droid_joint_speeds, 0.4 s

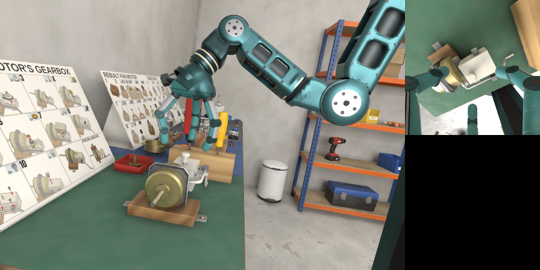R joints 7 8 114 20 -87 153, 467 -8 948, 0 0 -100, -90 -43 0, 85, tips 0 -51 152, 44 25 152, -44 26 152. Torso joints 768. Camera 408 562 1077, 5 -98 -20, -99 -7 13

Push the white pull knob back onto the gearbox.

[0.06, 0.09, 0.29, 0.04, -0.37, 0.09, 0.23, 0.000, -0.019, 0.000, 0.016, 0.007, 0.001, -0.013, 0.007, 0.000, 0.000]
